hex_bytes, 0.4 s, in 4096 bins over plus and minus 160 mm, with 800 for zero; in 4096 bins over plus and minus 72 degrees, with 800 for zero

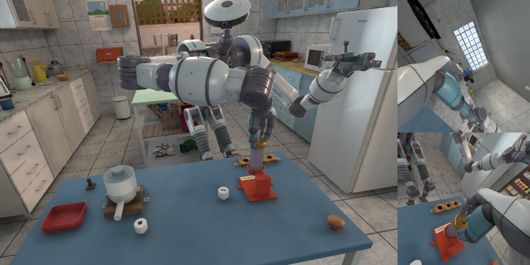R 198 375 691, -6 100 4, 66 1 75, 47, tips 22 24 153, 34 92 154, 9 91 154. L 531 125 816, -86 -17 -49, -50 8 86, 119, tips 21 14 152, 30 -130 154, 6 -130 154. Camera 1388, -2 44 90, 100 5 0

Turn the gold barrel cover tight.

7FB7FA8117BF805C64BA78008008008008008008008008008008007FF800800800000800800800800800800800800800
